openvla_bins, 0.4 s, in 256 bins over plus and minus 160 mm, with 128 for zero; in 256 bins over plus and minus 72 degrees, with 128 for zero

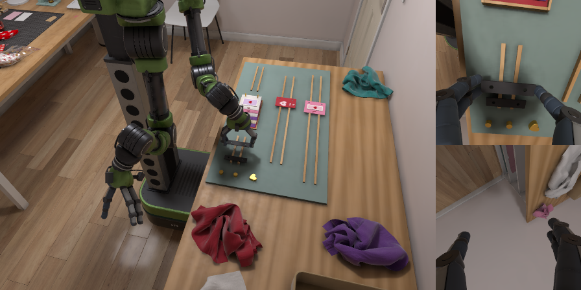R -287 211 936, 1 100 -2, 82 -2 -57, 126, tips 0 -75 146, 12 74 147, -12 74 147. L 81 -10 1256, 4 67 74, 97 15 -19, 86, tips 0 52 146, 12 -51 146, -12 -51 146. Base. Camera 985, -4 -67 -74

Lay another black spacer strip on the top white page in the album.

128 128 128 128 128 128 255 128 128 128 128 128 128 128 128 128 141 68 147 128 128 128 143 128 128 128 128 128 128 128 128 128 128 128 128
